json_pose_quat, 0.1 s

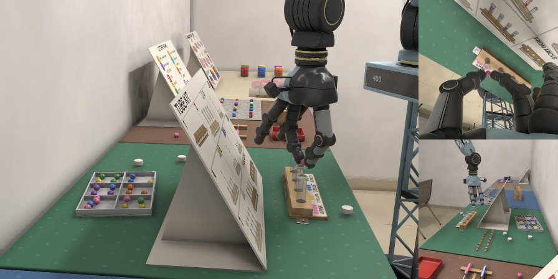R 581 265 123, -1 -1 -100, 17 -99 1, 8, tips 0 -17 176, 30 115 164, 0 15 178, -30 116 164. Base. Camera 1054 1055 402, -31 -91 -27, -95 32 1
{"arm": {"position": [0.581, 0.265, 0.123], "rotation": [0.006, 0.996, 0.085, -0.007], "gripper": 0.008, "thumb": [0.000, -0.017, 0.176], "index": [0.030, 0.115, 0.164], "middle": [0.000, 0.015, 0.178], "ring": [-0.030, 0.116, 0.164]}, "base": [0.000, 0.000, 0.000]}

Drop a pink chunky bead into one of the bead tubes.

{"arm": {"position": [0.581, 0.267, 0.111], "rotation": [0.000, 0.996, 0.088, -0.006], "gripper": 0.000, "thumb": [0.000, -0.016, 0.176], "middle": [0.000, 0.011, 0.177]}}
